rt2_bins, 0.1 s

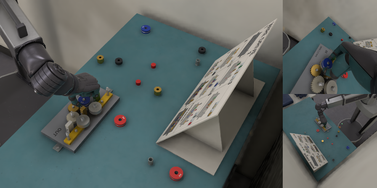R 640 -32 53, -1 0 -100, -7 100 0, 14, tips 15 21 121, 15 67 123, 7 33 70, -8 29 64, -17 31 56. Base. Camera 1211 -422 890, -41 48 -77, 75 66 1

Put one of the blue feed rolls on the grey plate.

0 128 128 126 128 128 128 254 128 128 128 128 128 128 128 128 128 128 128 128 128 128 128 128 128 128
